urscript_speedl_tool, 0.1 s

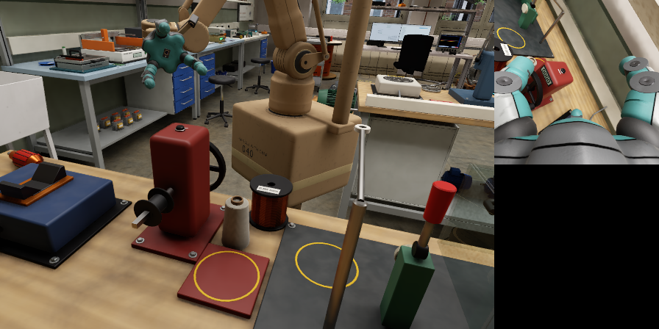R -162 110 718, 39 16 -91, -85 -30 -42, 119, tips 0 -70 120, 61 35 120, -61 35 120. Camera 459, 2 45 89, 100 -5 0

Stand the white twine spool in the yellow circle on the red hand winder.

speedl(in_tool([-0.020, -0.112, 0.160, -0.21, -0.53, 0.40]), a=5)
rq_move(61)
set_thumb([0.000, 0.035, -0.001])
set_index([-0.029, -0.016, -0.001])
set_middle([0.029, -0.016, -0.001])
